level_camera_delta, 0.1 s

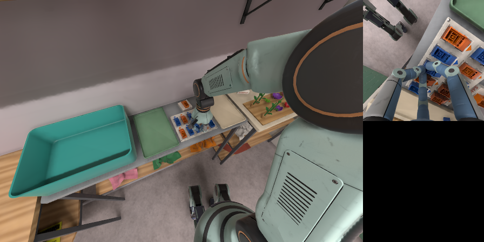R 97 542 319, 4 99 -9, -38 10 92, 6, tips 0 -4 144, 14 6 146, -12 5 146. Camera 592, 0 83 56, 100 0 0

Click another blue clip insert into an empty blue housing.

R500500502500500500494t500500501i494499498m505499498
